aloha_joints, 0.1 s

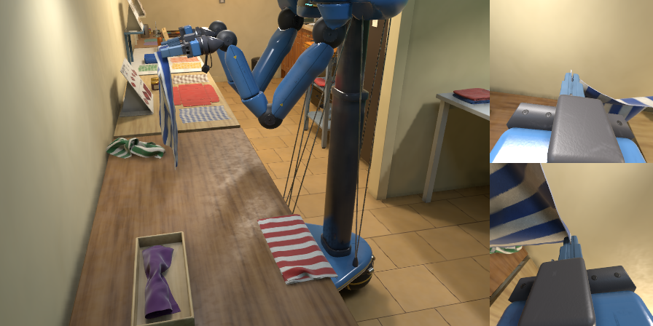R joints -14 28 132 -14 -83 -85, 633 -130 1285, 98 0 -21, 21 0 98, 2. L joints -19 27 130 -19 -76 8, 638 97 1292, 99 -1 -14, -1 -100 0, 3. Torso joints 688. Base. Camera 654 1582 1540, -18 -89 -42, -98 20 -2
[-0.334, 0.473, 2.267, -0.333, -1.329, 0.134, 0.03, -0.250, 0.482, 2.307, -0.245, -1.441, -1.482, 0.02, 0.688, 0.000, 0.000, 0.000]

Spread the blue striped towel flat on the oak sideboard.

[-0.329, 0.470, 2.278, -0.328, -1.333, 0.131, 0.00, -0.258, 0.481, 2.314, -0.254, -1.444, -1.484, 0.00, 0.688, -0.005, 0.004, 0.000]
